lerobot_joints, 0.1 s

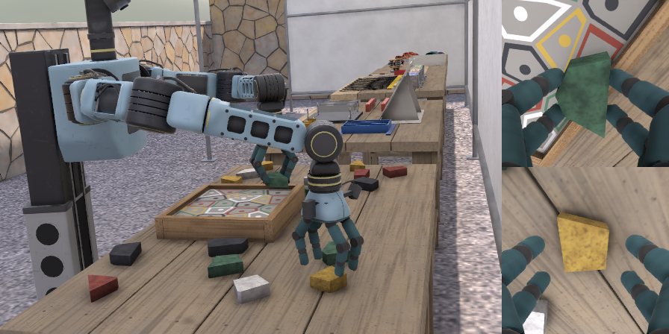R joints 93 54 -113 56 -77 74 -134, 548 -475 52, 0 0 -100, 69 -73 0, 67, tips 19 -42 131, 19 42 131, -19 42 131, -19 -42 131. L joints 82 13 -84 88 82 -94 -89, 455 -12 110, 0 1 -100, 96 29 0, 34, tips 19 25 131, 19 -25 131, -19 -26 131, -19 26 131. Torso joints 684. Base. Camera 476 -1552 464, -5 98 -21, 100 4 -7
{"right_j1.pos": 93.1, "right_j2.pos": 54.2, "right_j3.pos": -113.1, "right_j4.pos": 55.8, "right_j5.pos": -76.6, "right_j6.pos": 74.2, "right_j7.pos": -133.8, "right_grip.pos": 60, "right_thumb_x.pos": 18.6, "right_thumb_y.pos": -41.6, "right_thumb_z.pos": 131.3, "right_index_x.pos": 18.6, "right_index_y.pos": 41.6, "right_index_z.pos": 131.4, "right_middle_x.pos": -18.6, "right_middle_y.pos": 41.6, "right_middle_z.pos": 131.4, "right_ring_x.pos": -18.6, "right_ring_y.pos": -41.6, "right_ring_z.pos": 131.4, "left_j1.pos": 81.9, "left_j2.pos": 13.3, "left_j3.pos": -84.1, "left_j4.pos": 87.9, "left_j5.pos": 81.6, "left_j6.pos": -94.0, "left_j7.pos": -89.5, "left_grip.pos": 30, "left_thumb_x.pos": 18.6, "left_thumb_y.pos": 25.0, "left_thumb_z.pos": 130.8, "left_index_x.pos": 18.6, "left_index_y.pos": -25.1, "left_index_z.pos": 131.1, "left_middle_x.pos": -18.6, "left_middle_y.pos": -25.8, "left_middle_z.pos": 131.1, "left_ring_x.pos": -18.6, "left_ring_y.pos": 25.6, "left_ring_z.pos": 131.1, "t1.pos": 684.0, "forward.pos": 0.0, "left.pos": 0.0, "turn_left.pos": 0.0}

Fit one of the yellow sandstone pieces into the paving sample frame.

{"right_j1.pos": 93.1, "right_j2.pos": 54.2, "right_j3.pos": -113.1, "right_j4.pos": 55.9, "right_j5.pos": -76.6, "right_j6.pos": 74.2, "right_j7.pos": -133.8, "right_grip.pos": 60, "right_thumb_x.pos": 18.6, "right_thumb_y.pos": -41.7, "right_thumb_z.pos": 131.2, "right_index_x.pos": 18.6, "right_index_y.pos": 42.0, "right_index_z.pos": 131.4, "right_middle_x.pos": -18.6, "right_middle_y.pos": 42.0, "right_middle_z.pos": 131.4, "right_ring_x.pos": -18.6, "right_ring_y.pos": -41.9, "right_ring_z.pos": 131.4, "left_j1.pos": 82.2, "left_j2.pos": 7.3, "left_j3.pos": -84.8, "left_j4.pos": 84.1, "left_j5.pos": 81.8, "left_j6.pos": -93.3, "left_j7.pos": -107.7, "left_grip.pos": 17, "left_thumb_x.pos": 18.6, "left_thumb_y.pos": 19.6, "left_thumb_z.pos": 129.4, "left_index_x.pos": 18.6, "left_index_y.pos": -15.7, "left_index_z.pos": 128.7, "left_middle_x.pos": -18.6, "left_middle_y.pos": -14.9, "left_middle_z.pos": 128.6, "left_ring_x.pos": -18.6, "left_ring_y.pos": 15.4, "left_ring_z.pos": 128.6, "t1.pos": 684.1, "forward.pos": 0.1, "left.pos": 0.0, "turn_left.pos": 0.0}
